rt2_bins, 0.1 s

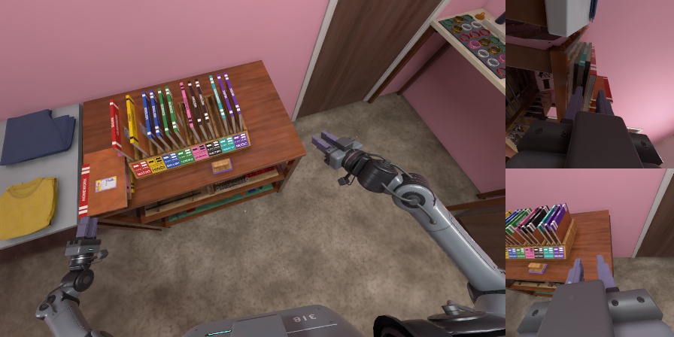R 496 -274 257, 84 33 -43, 37 -93 0, 28. L 375 620 43, 100 -2 0, 0 0 100, 28. Base. Camera 215 -8 789, 36 -5 -93, -14 -99 0

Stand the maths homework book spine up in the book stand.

0 128 128 128 128 128 128 180 133 129 127 128 128 128 180 128 128 128
